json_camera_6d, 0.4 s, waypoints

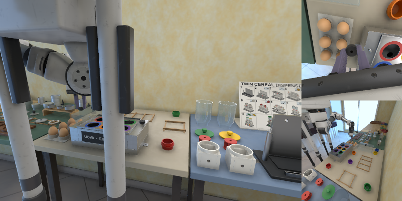R -370 32 817, -1 97 23, 99 -2 12, 24. Base. Camera 370, 1 -97 -23
{"arm": {"position": [-0.370, 0.032, 0.817], "rotation": [-0.122, -0.232, 0.965, 0.992, -0.018, 0.122], "gripper": 0.024}, "base": [0.000, 0.000, 0.000]}

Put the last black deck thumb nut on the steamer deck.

{"arm": {"position": [-0.370, 0.032, 0.817], "rotation": [-0.122, -0.232, 0.965, 0.992, -0.017, 0.122], "gripper": 0.000}, "base": [-0.012, -0.054, 0.000]}
